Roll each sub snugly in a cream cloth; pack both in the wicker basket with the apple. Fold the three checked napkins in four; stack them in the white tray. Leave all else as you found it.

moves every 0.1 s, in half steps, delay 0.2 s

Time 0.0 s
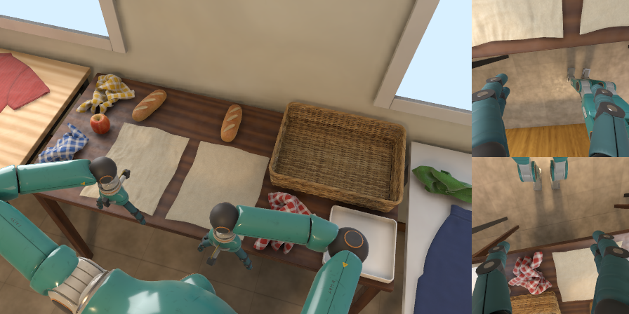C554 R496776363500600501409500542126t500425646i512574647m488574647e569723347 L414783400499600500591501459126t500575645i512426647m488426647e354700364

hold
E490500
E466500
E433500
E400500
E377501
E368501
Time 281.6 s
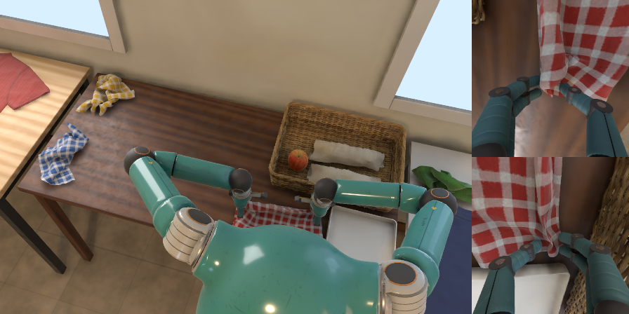C554 R574815419506598520510480597026t500478646i512521647m488521647e638737383 L509815426505598520487520403027t500522645i512479646m488479647e434741417

R504480500496500502500 L498478502496500500500
R504476500496500500500 L496476502494500502500
R506472498492500501500 L492472503492500503500
R508466497488500503500 L490468503490500503500
R510460493486500505500 L488464503488500503500
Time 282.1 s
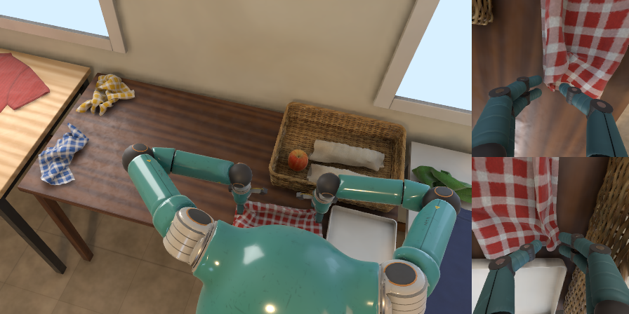C554 R574811420505598517510482598026t500478646i512521647m488521647e639734383 L509811426505598517487518402027t500522645i512479646m488479647e433738418

R511454489488500503500 L484462503486500505500
R513450485488500503500 L482456503486500505500
R511448483486500503500 L480454501488500503500
R511454485488500503500 L480462501490500503500
R509464489492500503500 L486472501492500503500
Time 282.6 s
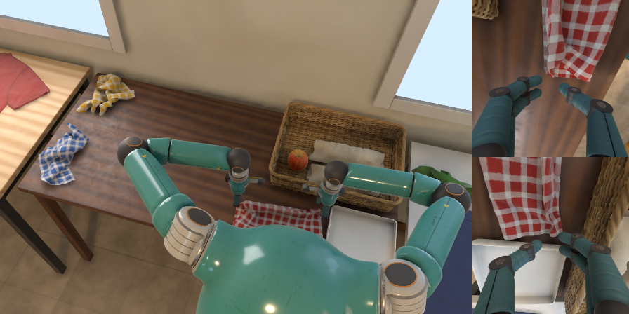C554 R577800417502600507510493599026t500478646i512521647m488521647e643728382 L506801427502600507487507401027t500522645i512479646m488479647e431730418

R506480494 L492484501
L498494500
hold
hold
R494510504 L510508497t500503500i500497500m500497500
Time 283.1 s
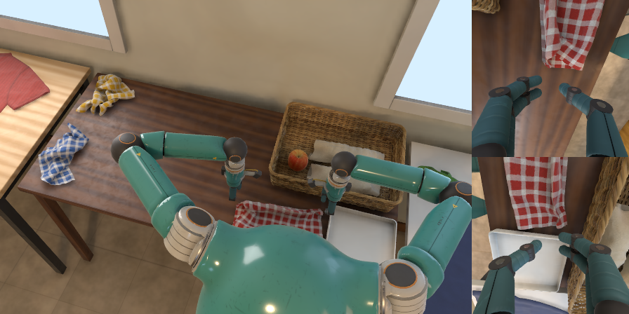C554 R579791414500600500510500599026t500478646i512521647m488521647e645723380 L502793426501600500487500401027t500522645i512479646m488479647e428725417

R486520507 L520516493
R479532509502500500500e479514515 L529526490500498500500
R473538512504502500500 L537530489502498500500t500501500
R469542514 L543534485
R471542512502502500500 L543534485502498500500e541528519
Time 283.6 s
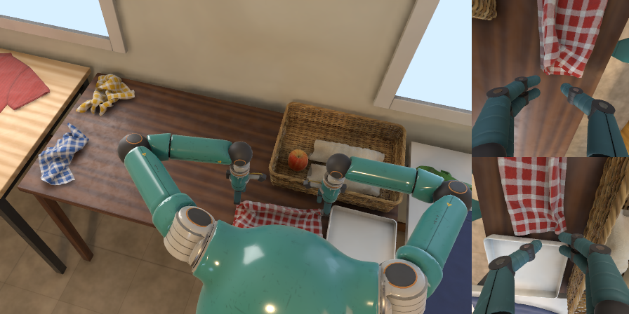C554 R576796416500600501510499599026t500478646i512521647m488521647e642726382 L507797425500600500487500401032t500525645i512476646m488476647e432728419

R477532510 L535528490
R484524507 L526518492
R492514505502500500500 L512510493
hold
L500500500
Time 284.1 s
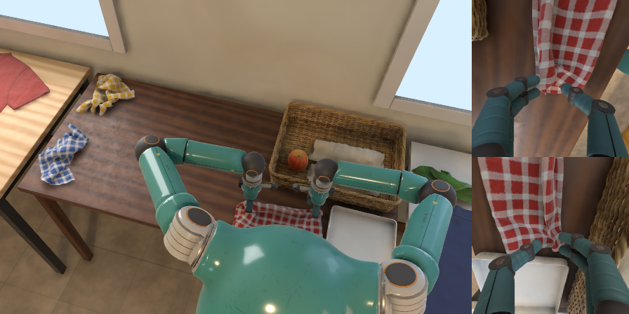C554 R569805419500600502511498599026t500478646i512521647m488521647e636732386 L516805422500600501488501401032t500525645i512476646m488476647e442735423

hold
Rt500499500i500502500m500501500 L500502500
R500506500 L498508500t500497499i500502499m500503499
R498514498 L496516500t500498500i500501500m500502500
R498522496t500499500m500501500 L494524500t500497500i500502500
R500526496 L494528502t500495499i500504500m500504500
